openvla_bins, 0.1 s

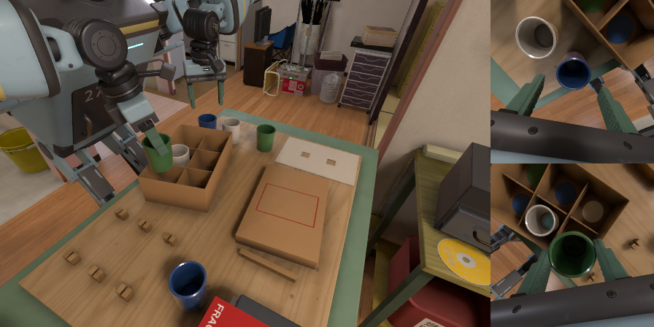R -191 -47 526, 18 66 73, 55 55 -63, 58. L -117 -188 746, -3 76 64, -95 18 -27, 74. Base. Camera 477, 4 -77 -64

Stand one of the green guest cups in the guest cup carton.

127 136 135 128 128 128 129 128 128 128 128 128 128 172 128 128 128
